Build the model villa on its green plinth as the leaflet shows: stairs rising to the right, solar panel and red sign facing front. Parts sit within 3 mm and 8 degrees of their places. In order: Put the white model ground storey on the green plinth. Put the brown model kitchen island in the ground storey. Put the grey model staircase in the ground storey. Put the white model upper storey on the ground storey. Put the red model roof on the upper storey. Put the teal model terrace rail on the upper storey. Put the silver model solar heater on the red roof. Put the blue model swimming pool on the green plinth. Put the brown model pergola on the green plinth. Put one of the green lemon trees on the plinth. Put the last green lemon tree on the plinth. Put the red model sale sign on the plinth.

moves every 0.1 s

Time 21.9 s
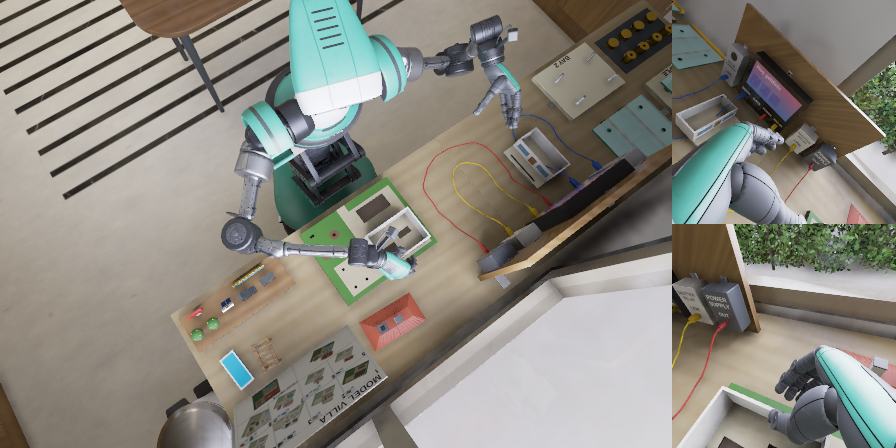C575 R557790302542578547565510425018t515530624i520564626m504563625r487564621l473565609e437767314 L610733387472543414406471517096t515512623i521394624m504394625r487393622l472396602e608782469

R499492498
hold
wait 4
R499500500
hold
R500500500
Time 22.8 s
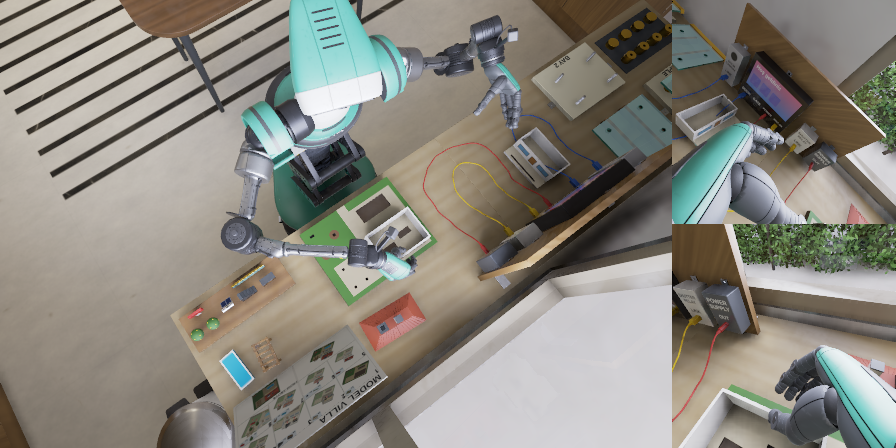C575 R557790302542578547565510425018t515530624i520564626m504563625r487564621l473565609e437766314 L610734387471543415406471517096t515512623i521394624m504394625r487393622l472396602e608782469

R500500500
hold
R500499500
R500493501499500500500e502503502 L499494501e499494502
R499483501e504503505 L498485502499500500500e497486504
R499474502499500499500e505499508 L498475503e496476506
R499470502e508495509 L498471503e496471507
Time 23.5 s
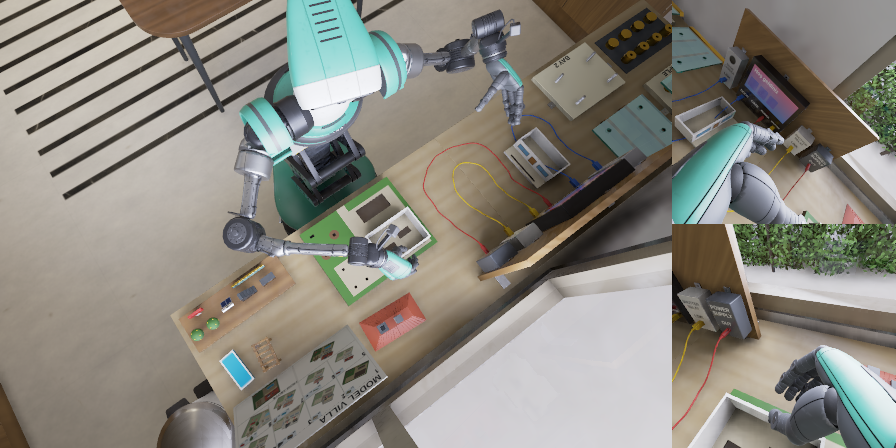C575 R556783302542578546565509425018t515530624i520564626m504563625r487564621l473565609e438766315 L609728387471542414406471517096t515512623i521394624m504394625r487393622l472396602e607777470

R500471501e508492509 L499472502500500499500e496470507
R501477500e507490509 L500477500e496475506
R501481500e506490509 L501481499e496478505
R500482499e506490509 L501482499e496479504
R500482499e506490509 L501482499e496479503
